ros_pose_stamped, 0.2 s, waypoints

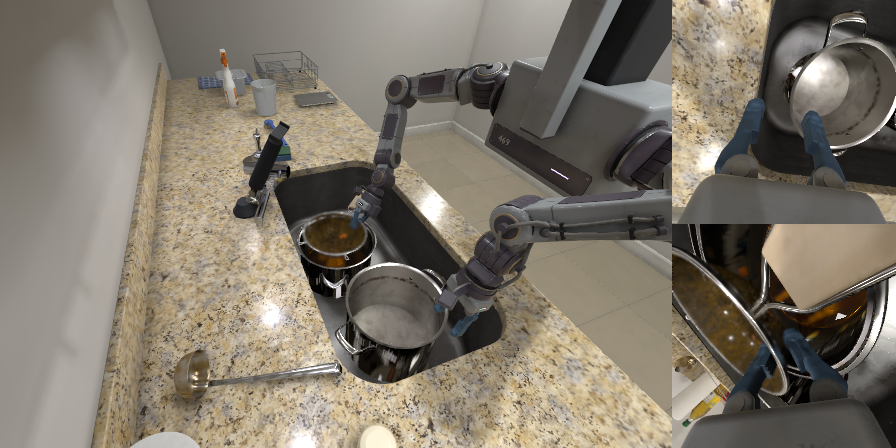R 366 -286 198, 58 18 -79, -75 -24 -61, 1. L 376 190 356, 26 -1 -97, -1 -100 1, 40. Base. Camera 714 434 901, -27 -70 -66, -94 35 1
right_pose: {position: {x: 0.3660, y: -0.2864, z: 0.1983}, orientation: {x: -0.765, y: 0.557, z: -0.192, w: 0.260}}
right_gripper: {position: 0.0012}
left_pose: {position: {x: 0.3760, y: 0.1902, z: 0.3562}, orientation: {x: 0.992, y: -0.006, z: 0.129, w: 0.004}}
left_gripper: {position: 0.0400}
base: {forward: 0.0000, left: 0.0000, turn_left: 0.000}

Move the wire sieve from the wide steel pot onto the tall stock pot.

right_pose: {position: {x: 0.3670, y: -0.2864, z: 0.2011}, orientation: {x: -0.764, y: 0.557, z: -0.194, w: 0.262}}
right_gripper: {position: 0.0000}
left_pose: {position: {x: 0.3761, y: 0.1902, z: 0.3564}, orientation: {x: 0.992, y: -0.013, z: 0.128, w: 0.001}}
base: {forward: 0.0002, left: -0.0004, turn_left: 0.000}
